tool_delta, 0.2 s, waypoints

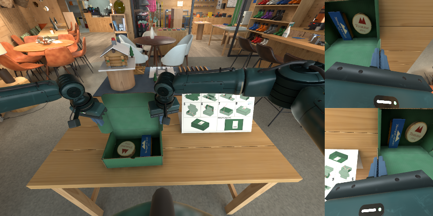R 0 390 394, -5 97 23, -96 2 -29, 2. L -270 390 383, 3 97 23, -98 -2 21, 2. Base. Head 0 39. Camera 590, 0 63 78, 100 0 0

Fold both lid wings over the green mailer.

R506512504507493530498 L506486504495494470498 B500500500 E500500
